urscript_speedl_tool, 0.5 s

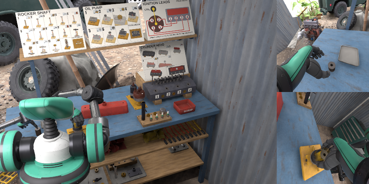R -412 1079 1423, 0 100 0, 94 0 -34, 51, tips 16 14 125, 21 79 126, 4 80 126, -13 72 122, -28 73 109. L -705 1077 1393, 21 89 41, 89 0 -46, 63, tips 15 -8 125, 21 -86 126, 4 -85 125, -13 -86 122, -27 -87 110. Base. Camera 1186, 0 51 86, 100 0 0

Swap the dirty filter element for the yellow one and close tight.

speedl(in_tool([-0.002, -0.005, 0.000, 0.00, -0.01, -1.83]), a=5) # right
rq_move(79) # right
set_thumb([0.000, -0.018, 0.000]) # right
set_index([0.000, 0.014, 0.000]) # right
set_middle([0.000, 0.014, 0.000]) # right
set_ring([0.000, 0.027, 0.000]) # right
set_little([0.000, 0.025, 0.000]) # right
speedl(in_tool([0.000, 0.000, 0.000, 0.00, 0.00, 0.00]), a=5) # left
rq_move(87) # left
set_thumb([0.000, 0.000, 0.000]) # left
set_index([0.000, 0.000, 0.000]) # left
set_middle([0.000, 0.000, 0.000]) # left
set_ring([0.000, 0.000, 0.000]) # left
set_little([0.000, 0.000, 0.000]) # left
set_base([0.000, 0.000, 0.000])
